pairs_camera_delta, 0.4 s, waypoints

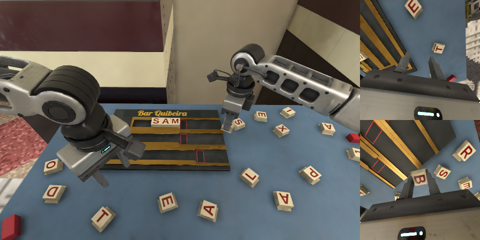R 158 7 541, 0 70 71, 47 -63 62, 33. L -145 113 371, 0 70 72, -60 58 -56, 48. Base. Head 0 46. Camera 467, 0 -70 -72

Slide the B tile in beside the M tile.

R: position x=-126 y=-23 z=+35 rotation rx=+0.3 ry=-18.2 rz=-18.8 grip=-11 | L: position x=+0 y=+0 z=+0 rotation rx=+0.0 ry=+0.0 rz=+0.0 | base forward=+0 left=+0 turn_left=+0.0
